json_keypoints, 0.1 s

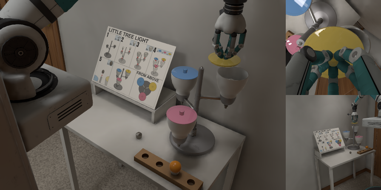R 677 -268 422, 0 0 -100, -30 -95 0, 12, tips 0 -15 146, 14 -4 146, 8 11 146, -8 11 147, -13 -5 146. Base. Camera -235 -526 845, 69 46 -55, 56 -83 0
{"arm": {"points": [677.2, -267.4, 542.3, 681.9, -252.6, 422.3, 672.2, -283.1, 422.4], "thumb": [0.0, -15.1, 145.7], "index": [14.2, -4.4, 146.0], "middle": [7.9, 11.2, 146.2], "ring": [-8.0, 10.5, 146.5], "little": [-13.2, -4.6, 146.4]}, "base": [0.0, 0.0, 0.000]}

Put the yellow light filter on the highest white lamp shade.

{"arm": {"points": [677.0, -269.9, 540.9, 680.9, -260.8, 420.9, 674.8, -279.8, 421.0], "thumb": [0.0, -7.7, 141.6], "index": [3.2, 0.1, 139.3], "middle": [0.8, 2.1, 140.1], "ring": [-0.3, 0.0, 139.3], "little": [-1.2, -1.0, 139.4]}}
